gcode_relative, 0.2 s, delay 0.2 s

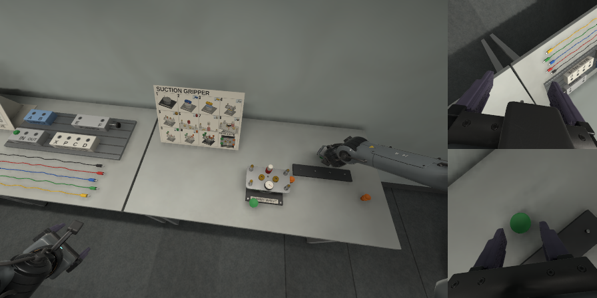R 505 -587 66, 36 -43 -83, -77 -64 0, 56. L 348 423 243, 41 24 -88, 73 49 47, 94. Base. Camera 224 -15 849, 47 -11 -87, -22 -98 0

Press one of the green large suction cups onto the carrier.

T1 G91 G1 X4.3 Y-3.5 Z-8.0
